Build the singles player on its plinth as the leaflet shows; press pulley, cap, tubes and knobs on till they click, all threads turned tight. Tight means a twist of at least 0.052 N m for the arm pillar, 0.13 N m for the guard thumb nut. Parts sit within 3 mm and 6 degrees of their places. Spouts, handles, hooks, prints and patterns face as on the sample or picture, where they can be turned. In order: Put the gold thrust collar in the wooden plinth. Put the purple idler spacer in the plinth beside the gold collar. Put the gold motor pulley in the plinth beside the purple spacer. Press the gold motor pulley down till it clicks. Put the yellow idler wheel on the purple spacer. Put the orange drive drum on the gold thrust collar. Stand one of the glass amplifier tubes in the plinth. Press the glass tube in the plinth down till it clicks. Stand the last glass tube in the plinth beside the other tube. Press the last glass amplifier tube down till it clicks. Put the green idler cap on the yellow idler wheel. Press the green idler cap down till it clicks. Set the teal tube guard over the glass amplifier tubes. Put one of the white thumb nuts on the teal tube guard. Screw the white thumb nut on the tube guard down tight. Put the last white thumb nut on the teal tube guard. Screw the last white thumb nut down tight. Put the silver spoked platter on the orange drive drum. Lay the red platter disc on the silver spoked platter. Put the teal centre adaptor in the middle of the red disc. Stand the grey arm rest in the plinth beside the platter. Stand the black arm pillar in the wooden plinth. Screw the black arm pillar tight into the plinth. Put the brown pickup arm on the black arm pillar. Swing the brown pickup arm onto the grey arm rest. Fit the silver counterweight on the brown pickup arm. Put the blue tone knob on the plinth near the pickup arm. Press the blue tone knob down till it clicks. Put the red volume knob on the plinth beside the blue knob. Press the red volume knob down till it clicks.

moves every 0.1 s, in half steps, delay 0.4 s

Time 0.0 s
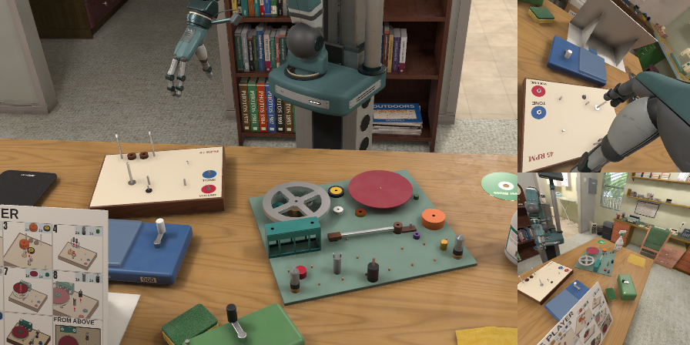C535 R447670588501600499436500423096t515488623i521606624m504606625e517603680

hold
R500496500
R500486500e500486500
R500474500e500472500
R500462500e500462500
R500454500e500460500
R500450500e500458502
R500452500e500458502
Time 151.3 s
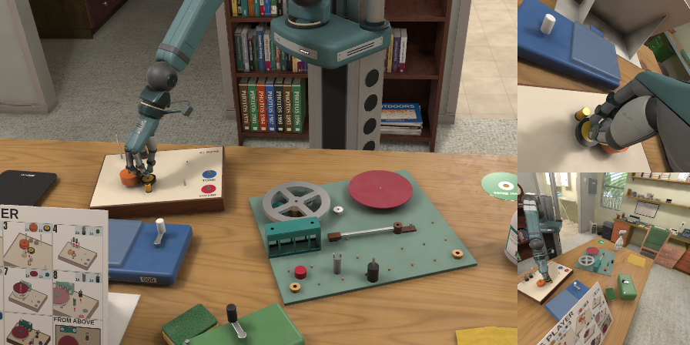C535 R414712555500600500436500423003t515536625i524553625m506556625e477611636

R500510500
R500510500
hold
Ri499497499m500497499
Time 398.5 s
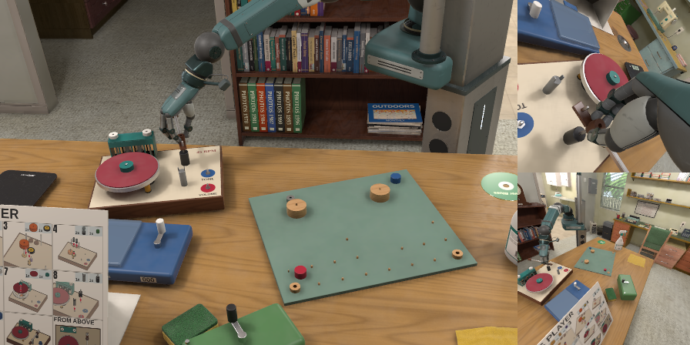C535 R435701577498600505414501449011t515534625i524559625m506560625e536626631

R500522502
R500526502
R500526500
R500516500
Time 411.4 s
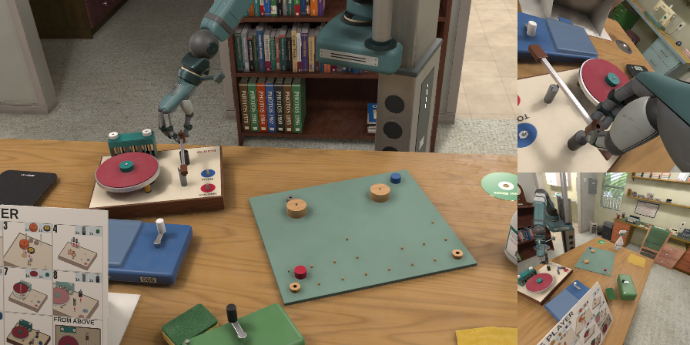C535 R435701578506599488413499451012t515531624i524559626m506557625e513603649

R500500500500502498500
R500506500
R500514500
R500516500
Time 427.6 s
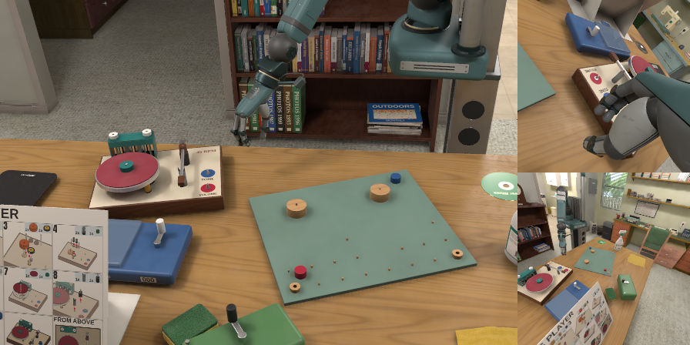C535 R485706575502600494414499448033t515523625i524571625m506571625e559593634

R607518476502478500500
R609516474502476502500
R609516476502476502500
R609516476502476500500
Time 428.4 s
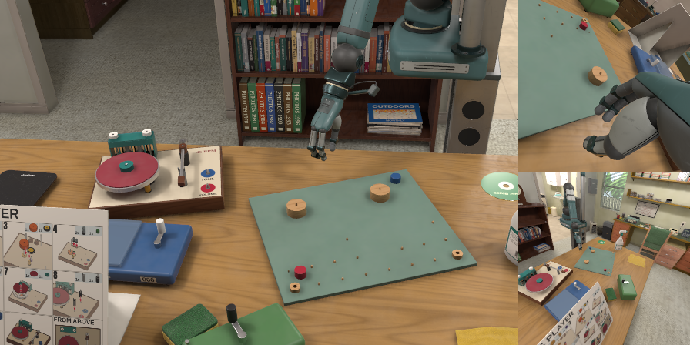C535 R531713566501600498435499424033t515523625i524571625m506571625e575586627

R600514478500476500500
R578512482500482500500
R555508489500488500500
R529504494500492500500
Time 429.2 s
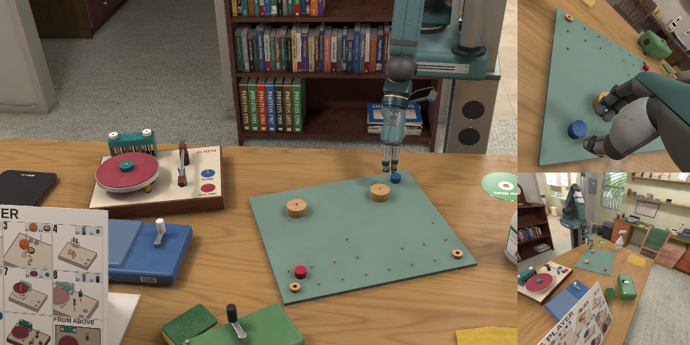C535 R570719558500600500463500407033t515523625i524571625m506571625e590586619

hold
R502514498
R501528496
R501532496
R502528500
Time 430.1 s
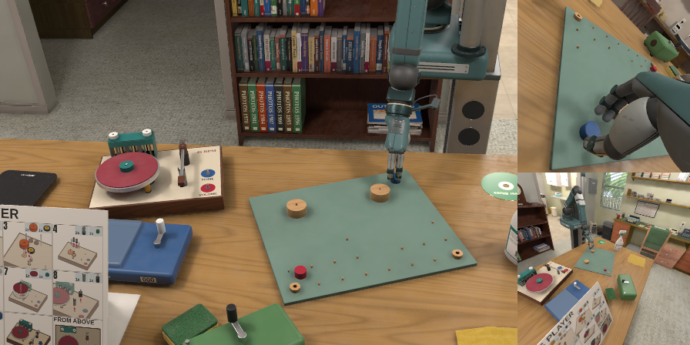C535 R572725557500600500465500406033t515523625i524571625m506571625e589589615

hold
Rt500506500i500496500m500496500
hold
Rt500506500i500496500m500496500
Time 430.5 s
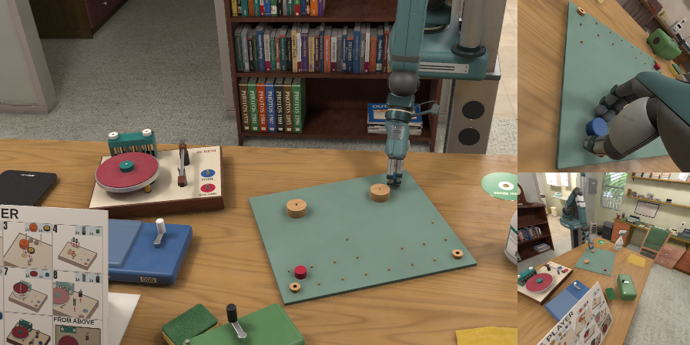C535 R572729557500600500465500406033t515523625i524571625m506571625e588593612

Rt500505500i500495500m500496500
Rt500504500m500496500
Rt499500500i500495500m500501500
Rt500503499i500499500m500499500
Rt500507498i500499499m500498499
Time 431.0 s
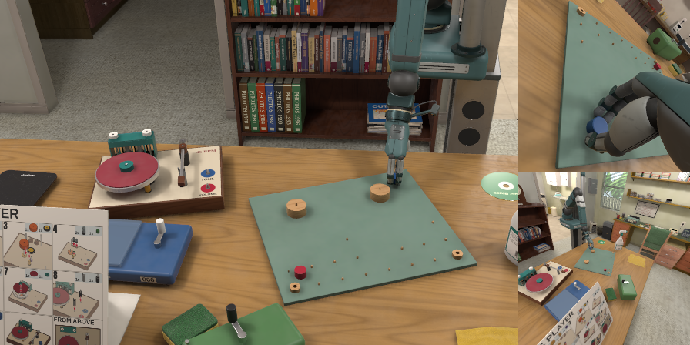C535 R572729557500600500465500406024t516528625i524567625m506567625e588593612

Rt501511497i499497499m500495499
Rt501508498i499497499m500497499
Rm500496499
hold
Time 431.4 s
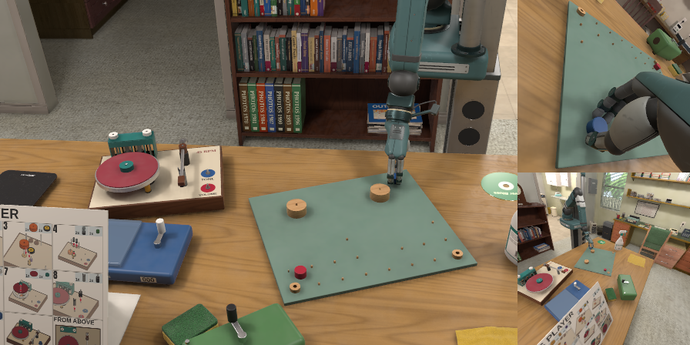C535 R572729557500600500465500406021t515529625i524564626m506566625e588593612

hold
R498478502
R493456504500502500500
R482444512500506500500
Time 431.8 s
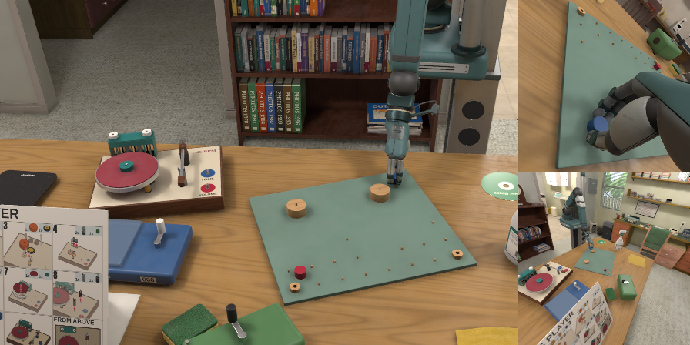C535 R572729557500600500465500406019t516531624i524564625m507566625e588593612

R468442523500510500500
R448444535500514500500
R433446544502518500500
R430452547502520500500
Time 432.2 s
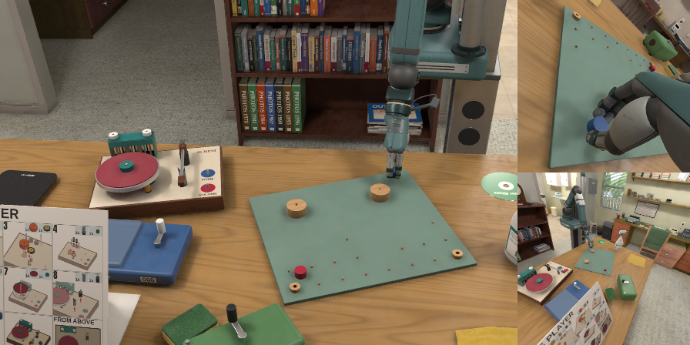C535 R570721558500600499463499407019t516531624i524564625m507566625e589587618

R433458544500518500500t501508498i500496499m500495498
R448468535500514500500t501509498i500495499
R462478526500510500500t501510498
R478488515
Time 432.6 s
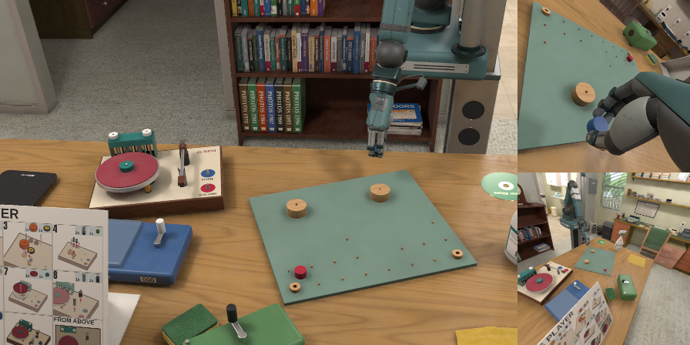C535 R559711566500600500453500412019t516531624i524564625m507566625e588580627

hold
R498500502500500500500
R498500500
hold
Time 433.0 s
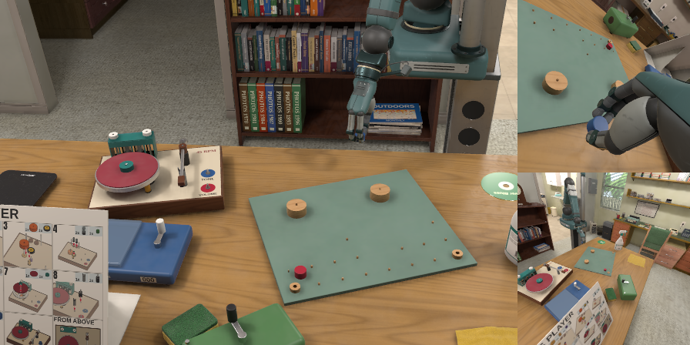C535 R550704572500600500445500417018t516531624i524564625m507565625e587576635

hold
B503500502
B513500509
B526500518
B539501527
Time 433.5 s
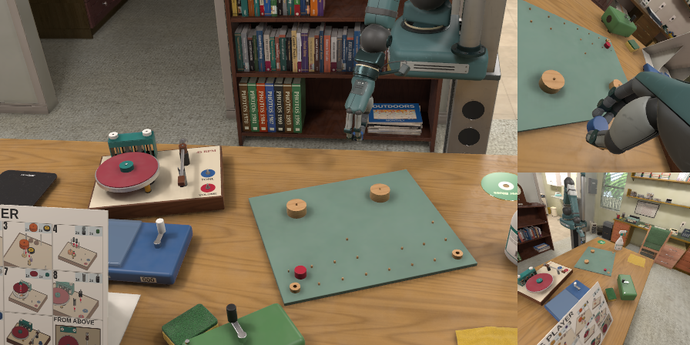C535 R549704572500600500444500417018t516531625i524564625m507565625e587576636

R498500500 B549501535
R502500500 B557502540
B561502543
B561502543
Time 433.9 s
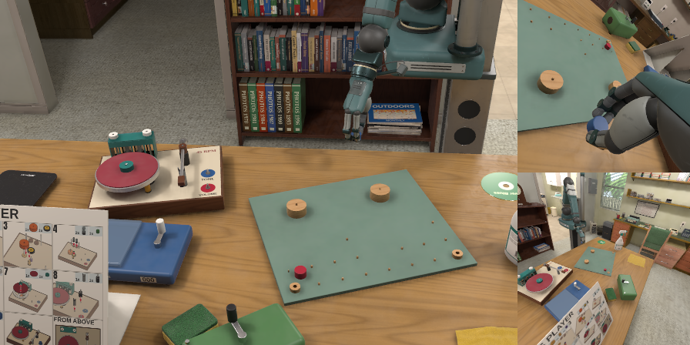C535 R546704571500600500448500415018t516531625i524564625m507565625e579576636

B558502540
B552502537
B544501531
B532501522
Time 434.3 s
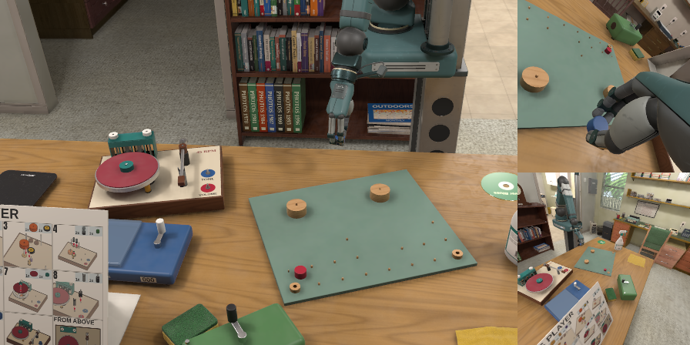C535 R534704568500600500458500409018t516531625i524564625m507565625e558576636

B519500513
B508500505
B510500502
R498500500 B522500504
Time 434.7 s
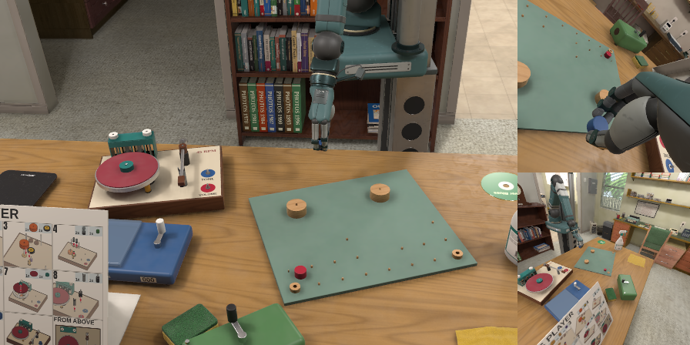C535 R525704563500600500467500405018t516531625i524564625m507565625e545576634

B537501507
B549501510
B556501510
B561501510
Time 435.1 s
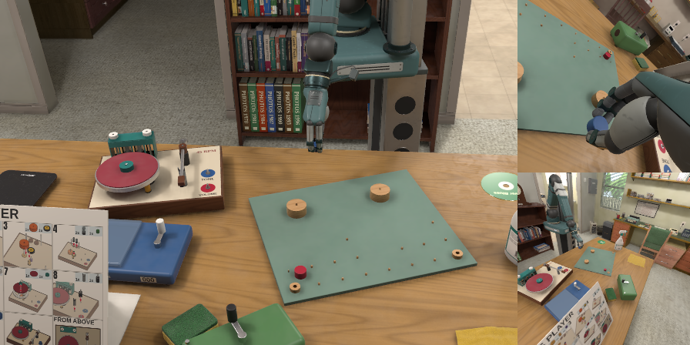C535 R522704562500600500470500405018t516531625i524564625m507565625e540576633

B562501510
B559501510
B553501509
B544500508
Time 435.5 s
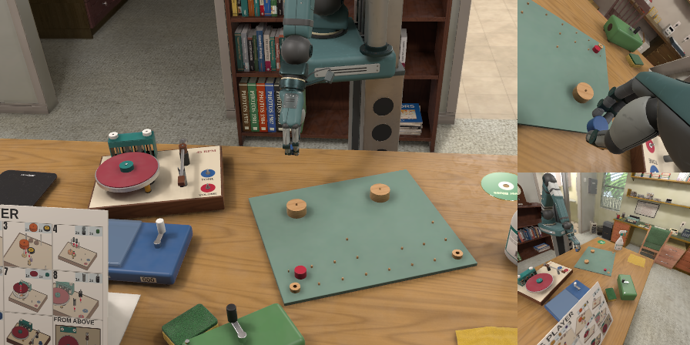C535 R505704560500600500472500404018t516531625i524564625m507565625e521576632

B532500505
B519500504
hold
hold
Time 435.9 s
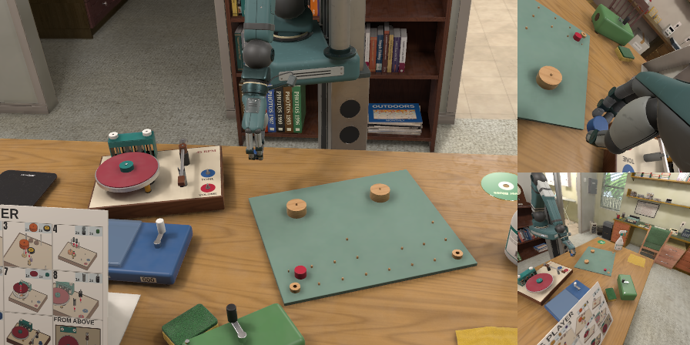C535 R483704557500600500476500403018t516531625i524564625m507565625e497576629

hold
hold
hold
hold
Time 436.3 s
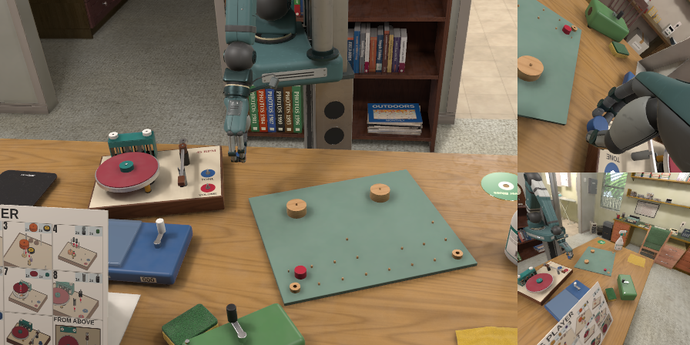C535 R475704556500600500477500403018t516531625i524564625m507565625e488576628

R479502508500506500500
R454504515500512500500
R429506524500518500500
R416510529500522500500
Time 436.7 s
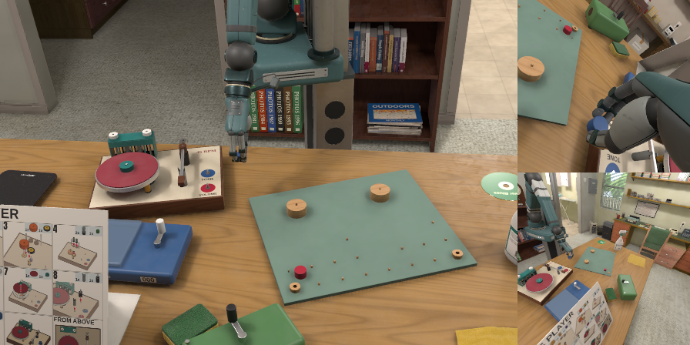C535 R475704556500600500477500403018t516531625i524564625m507565625e489576628

R416520529500522500500
R426532525500518502500
R453538518500510502500
R477536509
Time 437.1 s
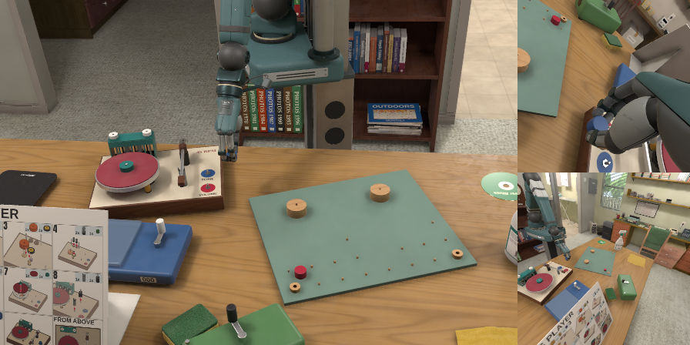C535 R467705559500600500469500405018t516531625i524564625m507565625e485576629

R491522504500502500500
hold
hold
hold
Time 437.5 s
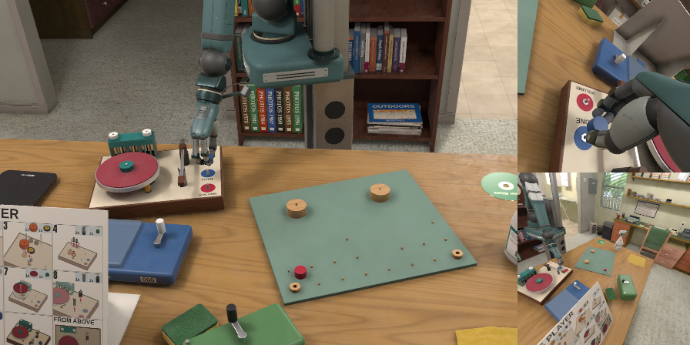C535 R453711564500600500457500410018t516531625i524564625m507565625e478579626

R502500502
Rt502510497i498495498
hold
R500500502
R500506502t501508498i499496499m499496499
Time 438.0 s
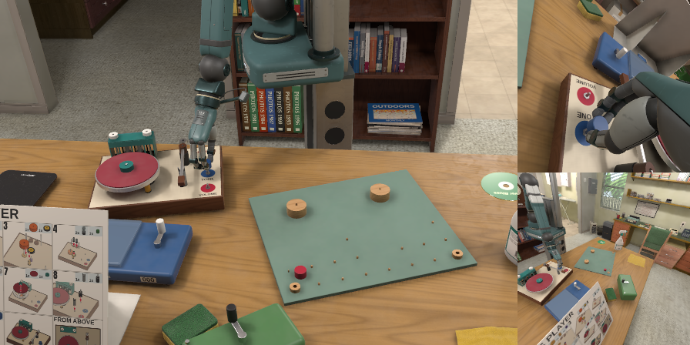C535 R451714564500600500456500410018t516531625i524564625m507565625e476581624

R500514500t500506498i500496499m499497499
R500520500
R500520500
R500512500
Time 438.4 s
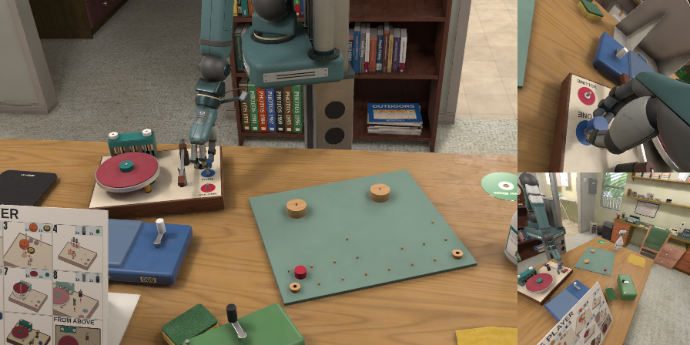C535 R452714565500600500456500410018t517531624i523564625m507565625e476581624

R500504500
hold
hold
Rt500503500i500498500m500499500
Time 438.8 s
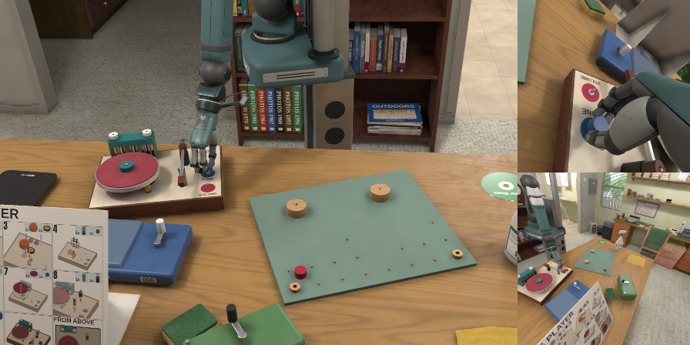C535 R452718565500600500456500410019t516531624i524564625m506565625e475584621

Rt500499500i500499500m500499500
Rt500498500i500502500m500502500
Rt500497500i500504500m500504500
hold
Rt500497500m500502500
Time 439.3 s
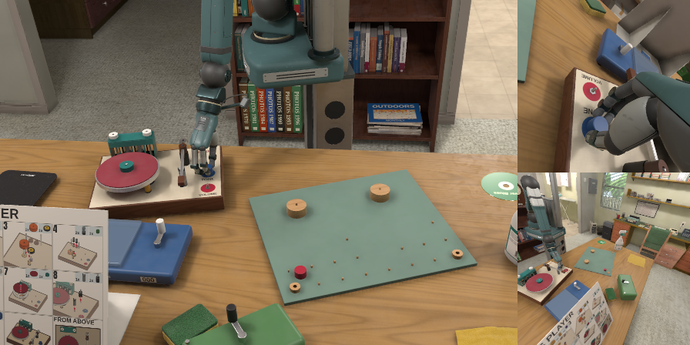C535 R452718565500600500456500410020t516530625i524564625m506565625e475584621

Ri500501500
Rt499498500i500501500
R500492502
R501478506
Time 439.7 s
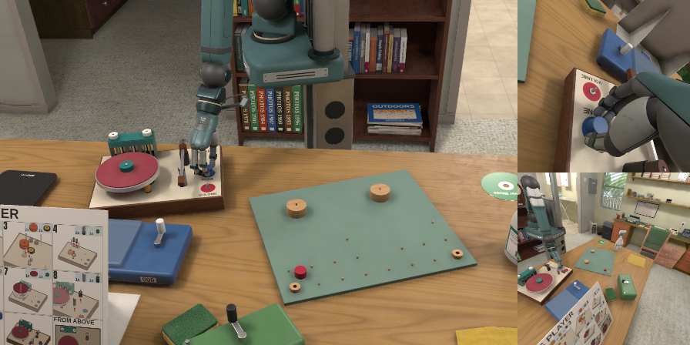C535 R452718565500600500456500410027t516527625i524568625m506569625e475584621

R504468518t500492500i500508500m500507500
R505468534500504500500
R506482538
R503502526500502500500
R500512512500502500500
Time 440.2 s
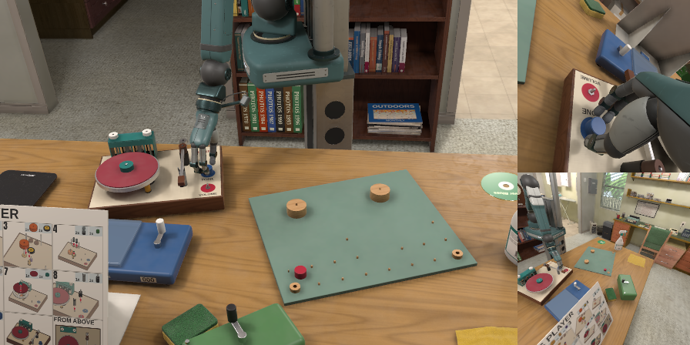C535 R452716565500600500456500410029t515525625i524569625m506569625e476582623

R501508504
R501508504
R501516504
R500524502
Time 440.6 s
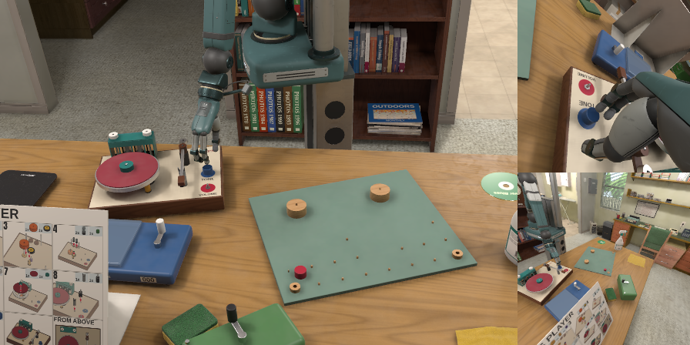C535 R453713572500600499455499411043t515518625i524576625m506576625e477579628

R501528504
R502536510
R502546510
R502548512i500503502m501501500
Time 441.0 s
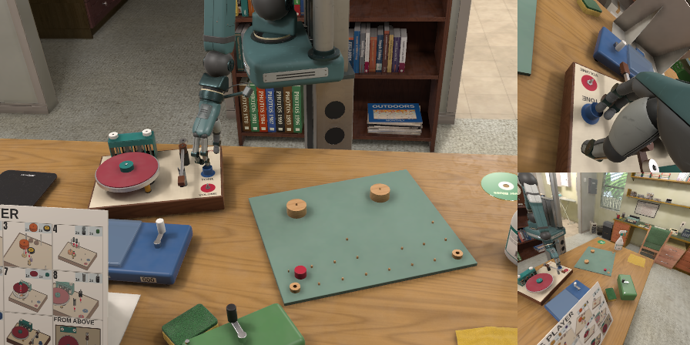C535 R453715572500600499454499411044t515518625i524576625m506576625e476580626

hold
Ri500504504m502502501
hold
Ri501505504m502502501
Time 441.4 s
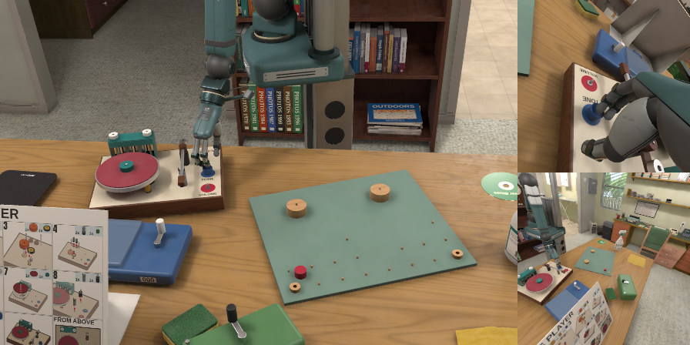C535 R453716572498600495454495411042t515518625i523574623m505575625e475581624

R500536508
R499518504
R498496498i501505503m502501500
R497476495
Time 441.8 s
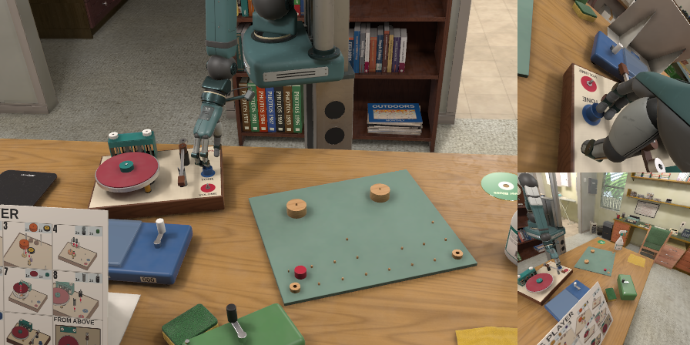C535 R453716572498600493454492412043t515517625i523575624m505576625e475582624

R494474479508496498500t500506500i500493500m500494500
R489496457i499489498m499494499
R489524453504496499500m499494499
R492538473i500495498m500498499
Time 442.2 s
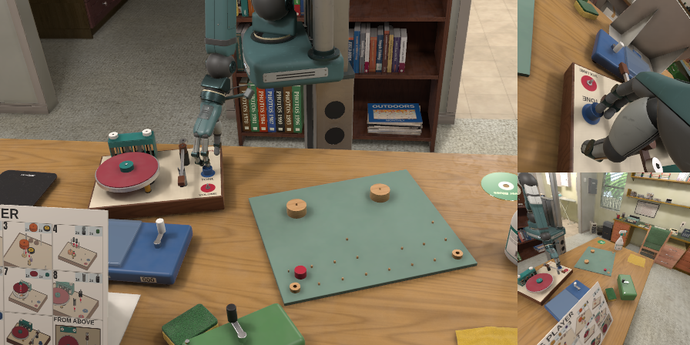C535 R453715572499600496454496411045t515517625i524577627m507578626e476580626

R499530494t500509498i500494499m500496499
R500514502t500504499i500498500m500498500
Rt501513497i499495499m499494499
Rt500497501i500503501m500500501
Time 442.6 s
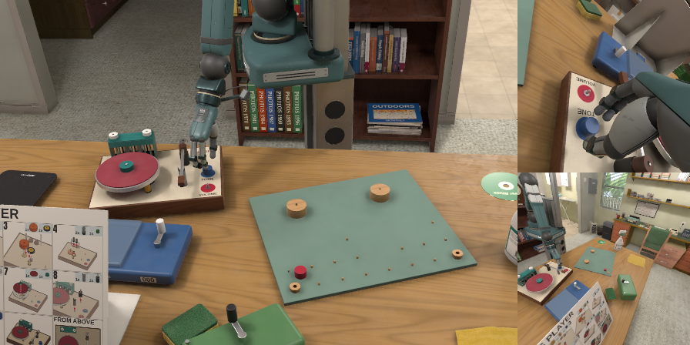C535 R452715565500600500456500410033t515523625i524570626m507572625e476581624

Rt499496501
Ri501501501m500497501
Rt500498500i500499500m500495500
R502500500m500495500
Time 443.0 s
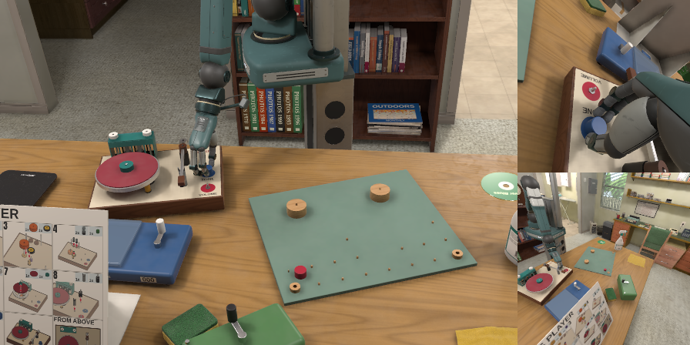C535 R451719564500600501456501410024t516528623i523565625m506568625e475584621

Rm500495500
Rt500501500i500498500m500499500
Rt500504499i500497499m500498499
hold
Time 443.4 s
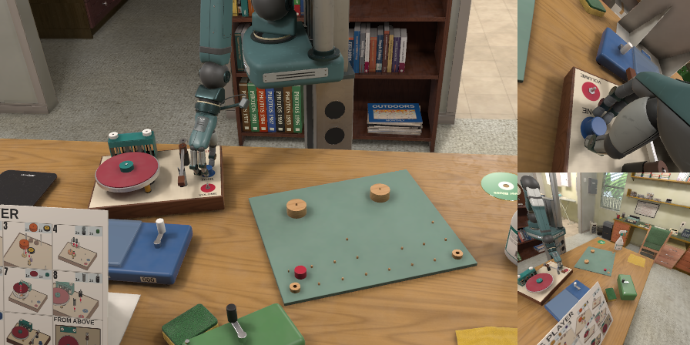C535 R451719564500600500456500410026t515525624i524567626m506565625e475584621

R500496502t500504500i500498500
R500494502i500499500
hold
Ri500498500m500496499
Ri500498499
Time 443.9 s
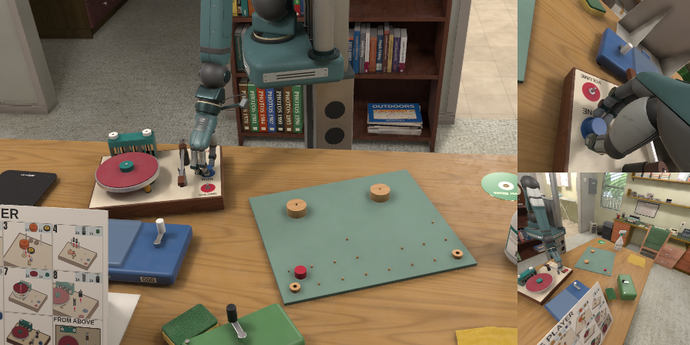C535 R451719564500600500456500410022t515527624i524564625m506563626e475584621

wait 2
Ri500499500m500498499
Rt500501500m500499500
Rt500499500i500501500m500501500
R500498500t500497500i500503500m500503500
Rt500495500i500504500m500504500
Rt500497500
Rt500499500i500503500m500503499
hold
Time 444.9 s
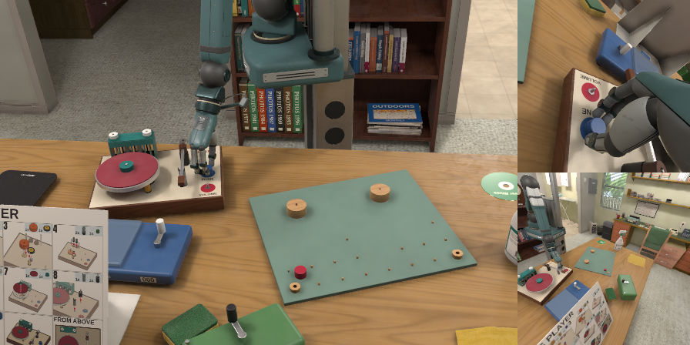C535 R451718564500600500456500410023t515527625i524564625m506565626e475584622

R500496500t500501500
R502478498500498500500
R507460493500496500500t500498500i500502500m500502500
R519456474500490502500t500498500
R533464451501484504500
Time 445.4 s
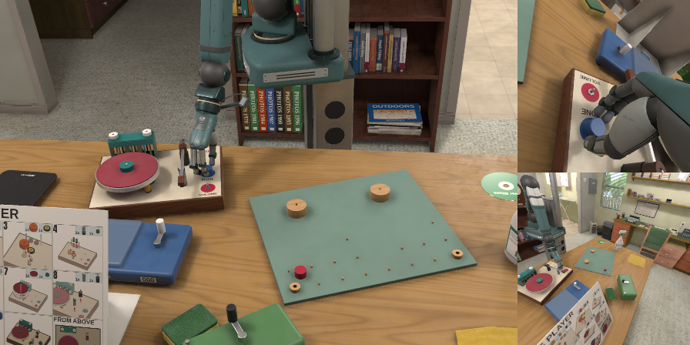C535 R451718564500600500456500410030t515524624i524569625m507569625e475584622

R545484428501478504500
R554500414501474506500
R559510410501472506500
R563510410501474506500
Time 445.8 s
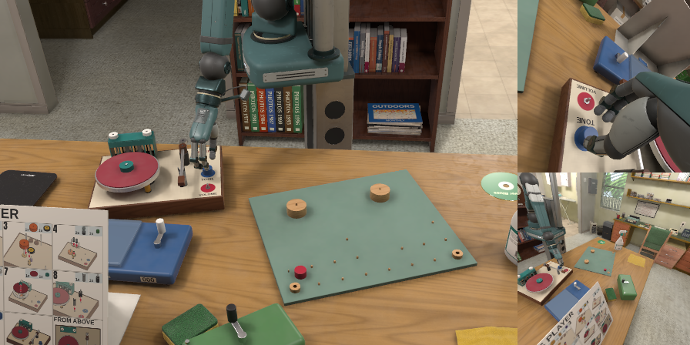C535 R453711562499600500460500408033t515523624i524570625m507571625e478580625

R563510408499474506500
R561510408499476506500
R561512410499476506500
R561510410499478506500
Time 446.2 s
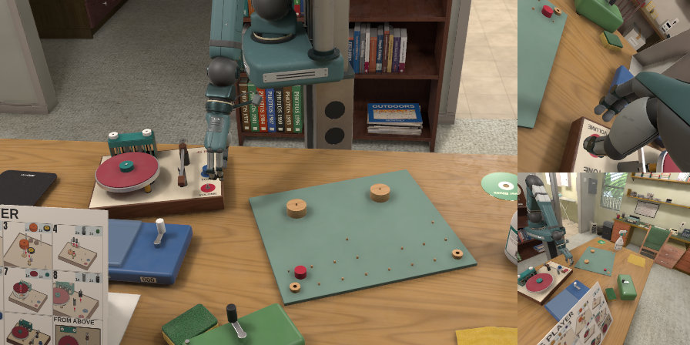C535 R465710542495600501480500402034t515522624i524571625m507571625e484585616

R561510410497478507500
R561510410497480507500
R562510412499480506500
R562510412499480506500
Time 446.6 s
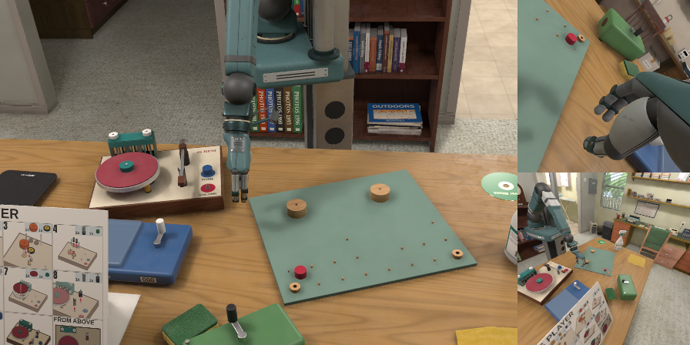C535 R476712525490600501496500400034t515522624i524571625m507571625e488591609

R559510410497482507500
R559510410497482505500
R558510415497484505500
R552510422497484505500
